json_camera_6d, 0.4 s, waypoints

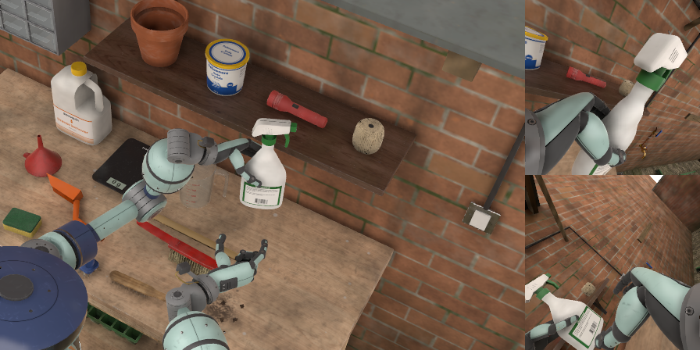R -42 149 1718, 13 -64 75, 99 12 -7, 54, tips 15 0 124, 15 93 125, 6 43 74, -10 40 66. L 3 -5 1835, 71 68 17, -44 63 -64, 54, tips 15 -13 124, 20 -83 125, 4 -80 125, -13 -77 121. Camera 1850, 10 -67 -73
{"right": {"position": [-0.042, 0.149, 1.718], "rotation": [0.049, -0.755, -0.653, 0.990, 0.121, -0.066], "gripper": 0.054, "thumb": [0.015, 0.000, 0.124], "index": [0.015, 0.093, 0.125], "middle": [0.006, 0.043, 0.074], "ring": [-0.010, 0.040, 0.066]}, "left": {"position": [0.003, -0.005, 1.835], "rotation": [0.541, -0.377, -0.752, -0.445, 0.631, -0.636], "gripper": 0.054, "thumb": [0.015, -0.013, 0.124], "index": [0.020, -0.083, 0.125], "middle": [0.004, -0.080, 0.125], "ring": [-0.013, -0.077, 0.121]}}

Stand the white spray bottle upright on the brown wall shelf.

{"right": {"position": [-0.043, 0.149, 1.717], "rotation": [0.048, -0.756, -0.653, 0.991, 0.120, -0.066], "gripper": 0.053, "thumb": [0.016, 0.000, 0.124], "index": [0.015, 0.093, 0.125], "middle": [0.006, 0.043, 0.073], "ring": [-0.010, 0.040, 0.066]}, "left": {"position": [0.035, -0.088, 1.800], "rotation": [0.543, -0.382, -0.748, -0.415, 0.653, -0.634], "gripper": 0.039, "thumb": [0.020, -0.045, 0.117], "index": [0.020, -0.062, 0.122], "middle": [0.004, -0.068, 0.122], "ring": [-0.013, -0.074, 0.121]}}
